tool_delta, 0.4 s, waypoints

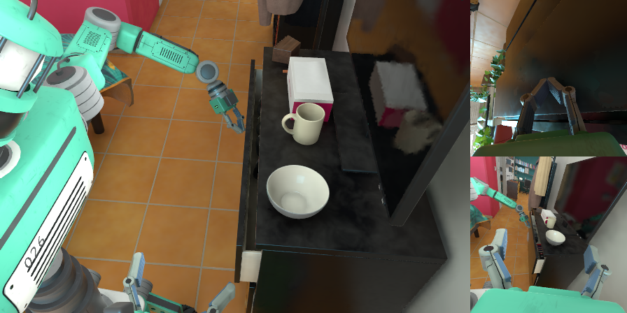R -55 507 250, 34 9 94, 94 -4 -34, 116. L 43 887 941, 52 73 -45, 66 0 75, 0. Base. Camera 1039, 2 73 68, 100 -3 0

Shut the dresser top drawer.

R500501501500500500500 L470529526493498493501 B500500500
